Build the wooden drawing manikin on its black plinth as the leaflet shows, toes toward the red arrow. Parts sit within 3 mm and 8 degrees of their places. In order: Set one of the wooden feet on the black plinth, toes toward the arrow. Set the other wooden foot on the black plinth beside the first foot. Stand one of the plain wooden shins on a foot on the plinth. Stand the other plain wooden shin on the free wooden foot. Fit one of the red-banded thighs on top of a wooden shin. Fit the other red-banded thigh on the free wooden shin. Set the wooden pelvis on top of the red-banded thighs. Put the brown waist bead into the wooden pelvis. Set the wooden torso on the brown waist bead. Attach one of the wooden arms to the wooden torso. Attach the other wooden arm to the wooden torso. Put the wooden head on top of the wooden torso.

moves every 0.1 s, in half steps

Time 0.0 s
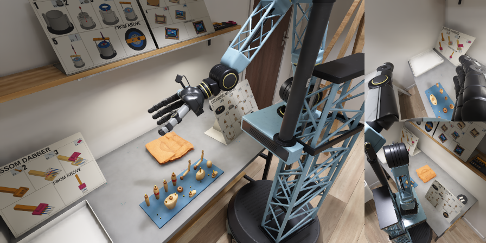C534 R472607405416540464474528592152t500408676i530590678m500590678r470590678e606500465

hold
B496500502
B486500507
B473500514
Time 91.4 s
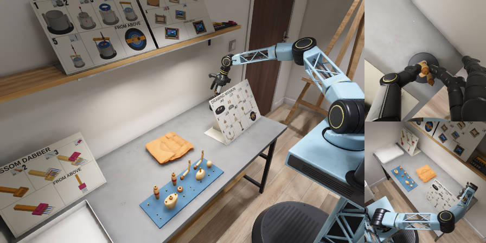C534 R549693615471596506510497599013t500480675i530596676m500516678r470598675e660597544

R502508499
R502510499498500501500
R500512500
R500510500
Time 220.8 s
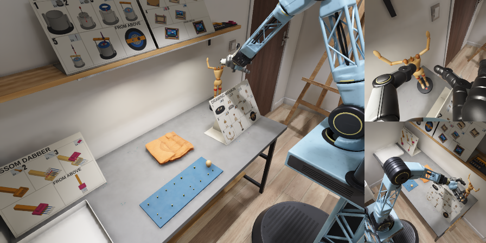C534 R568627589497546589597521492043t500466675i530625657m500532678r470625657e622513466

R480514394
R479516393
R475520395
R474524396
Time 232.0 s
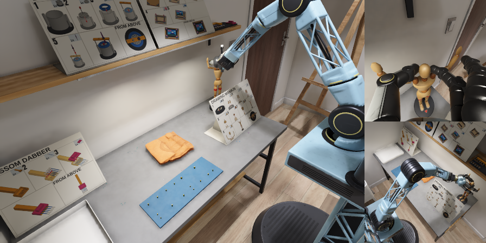C534 R553631615499535594600502500024t500474675i530594676m500521678r470594677e608528485

R500512500
R502508499
R502504499
R500502500
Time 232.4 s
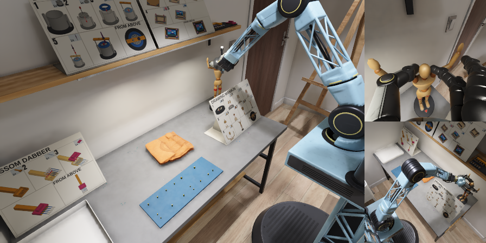C534 R553632615499535594600502500024t500474675i530594676m500521678r470594677e608529486

hold
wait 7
Rt500508498m500489497
Rt500499500m500499500
Rm500501500
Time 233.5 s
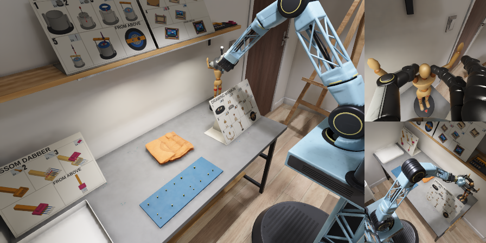C534 R553632615499535594600502500025t500473676i530594676m500522678r470594677e608529486

Rt500499500
hold
Rt500499500i500502499m500501500r500502499
Rt500495500i500506498m500505500r500506497
Rt500494500i500517491m500507500r500517491
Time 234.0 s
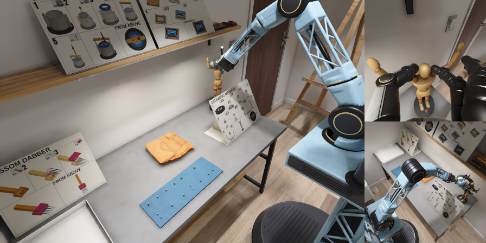C534 R553633615499535594600502500030t500471676i530596675m500525678r470596676e608529486

Ri500520489r500519489
Rt500499500i500519488m500502500r500518489
R500496490t500501500i500513490r500513490
R500490476i500509493r500510492
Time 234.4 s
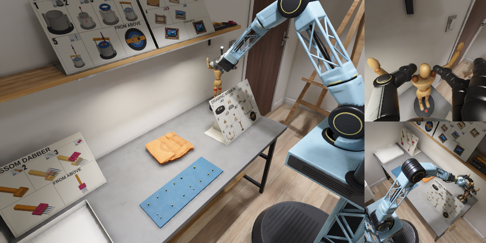C534 R553632614499535594600502500039t500467676i530618662m500530678r470618663e608528486

R501480453t500497500i500506495m500504500r500507494
R502474433t500495500m500506500
R504470419t500495500
R509470411
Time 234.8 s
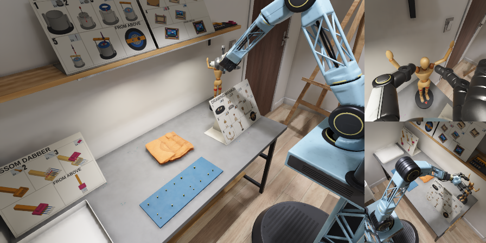C534 R554628601499535594600503500047t500464676i530624658m500534678r470624657e611522477

R513472410
R517474413i500501499
R517478420
R514482429
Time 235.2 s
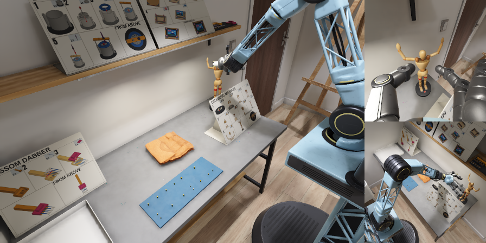C534 R557622583499535594600503500049t500463676i530623658m500535678r470624657e617514465

R511484443
R508488455i500502498
R505492472
R504498488
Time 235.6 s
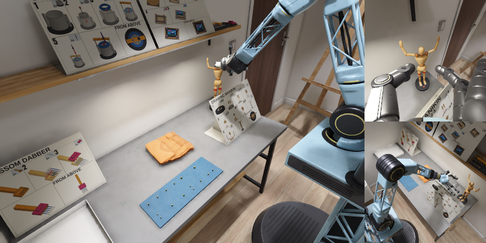C534 R559620573499535594600503500049t500463676i530623659m500535678r470624657e620511459

hold
hold
hold
hold
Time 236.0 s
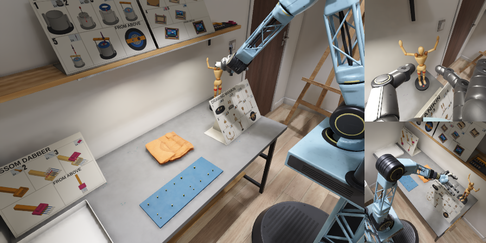C534 R559620572499535594600502500049t500463676i530623659m500535678r470624657e620510459

hold
hold
hold
hold
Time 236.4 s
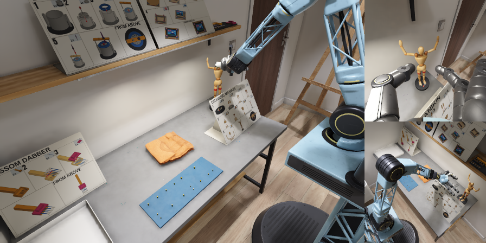C534 R559620573499535594600502500049t500463676i530623659m500535678r470624657e620510459

done
